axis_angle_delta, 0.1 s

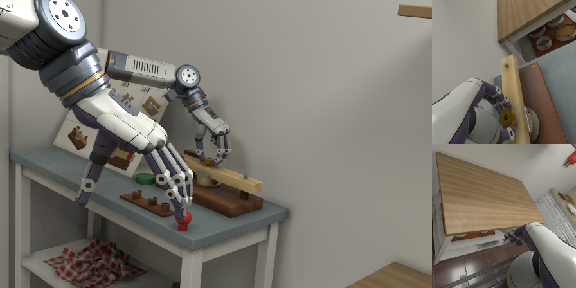R 489 -282 1161, 0 0 -100, 100 0 0, 96, tips 15 -12 123, 21 106 124, 4 106 125, -13 107 122, -28 104 102. L 600 575 983, 0 1 -100, -89 46 1, 26, tips 15 -25 124, 24 -66 125, 6 -66 125, -10 -42 56, -22 -42 51. Base. Camera 562 -963 1409, 3 97 -24, 100 -1 8

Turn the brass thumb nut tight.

right position: 0.0 0.0 0.0
left position: -0.1 -0.1 0.0; rotation: -0.02 -0.02 1.00 18.0; gripper: 3.3; thumb: 0.1 0.3 0.0; index: 0.0 -0.3 0.0; middle: 0.0 -0.3 0.0; ring: 0.0 0.0 0.1; little: 0.0 0.0 0.0
base: 0.0 0.0 0.0
